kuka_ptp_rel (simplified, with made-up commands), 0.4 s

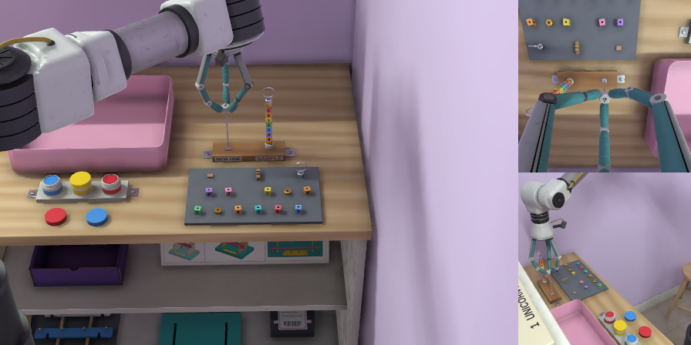R joints 86 11 -112 72 93 -67 -38, 651 -12 137, 0 0 -100, -15 99 0, 15, tips 0 -13 199, 12 7 199, -13 7 199. Torso joints 499. Base. Camera -437 -1002 1231, 58 48 -66, 63 -78 -2

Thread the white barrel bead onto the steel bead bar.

PTP_REL {A1 -7.08, A2 -4.22, A3 -2.21, A4 -9.97, A5 -1.19, A6 4.83, A7 -3.86}
GRIP(11.7)
SET_torso({t1 0.8})
